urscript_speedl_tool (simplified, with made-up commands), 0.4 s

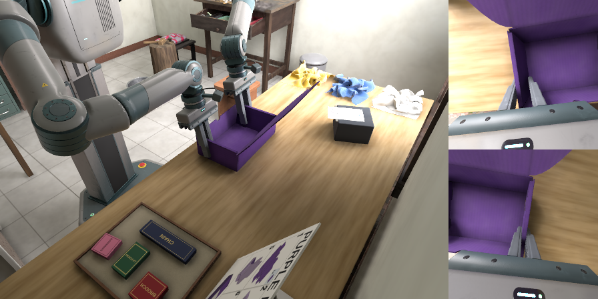R -71 588 707, 17 98 -13, -59 0 -81, 9. L 61 585 890, 17 98 -12, -59 0 -81, 28. Base. Camera 617, -2 63 77, 100 4 0

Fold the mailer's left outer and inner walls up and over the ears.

right: speedl(in_tool([-0.001, -0.001, -0.001, 0.00, 0.00, 0.00]), a=5)
right: rq_move(255)
left: speedl(in_tool([0.000, -0.008, 0.002, 0.08, 0.00, -0.01]), a=5)
left: rq_move(238)
set_base([0.000, 0.000, 0.000])
